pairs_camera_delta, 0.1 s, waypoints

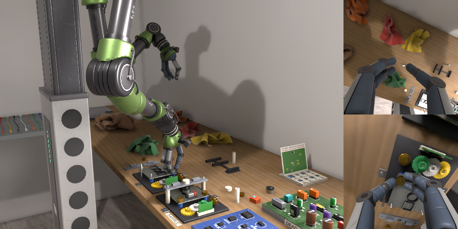R 5 205 1300, 1 98 22, -63 17 -76, 14, tips 0 -18 145, 12 14 146, -12 12 147. L 8 -187 1677, 23 89 38, 70 11 -70, 20, tips 0 20 146, 12 -18 147, -12 -18 147. Base. Camera 1330, -2 -97 -22

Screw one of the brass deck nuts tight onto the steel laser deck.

R: position x=+1 y=+0 z=+0 rotation rx=+0.4 ry=-1.4 rz=-0.5 grip=-2 thumb thumb_x=+0 thumb_y=+0 thumb_z=+0 index index_x=+0 index_y=-2 index_z=+0 middle middle_x=+0 middle_y=-4 middle_z=+0 | L: position x=+0 y=+0 z=+1 rotation rx=+0.1 ry=-0.1 rz=+0.0 grip=-1 thumb thumb_x=+0 thumb_y=+0 thumb_z=+0 index index_x=+0 index_y=+0 index_z=+0 middle middle_x=+0 middle_y=+0 middle_z=+0 | base forward=+0 left=+0 turn_left=+0.0
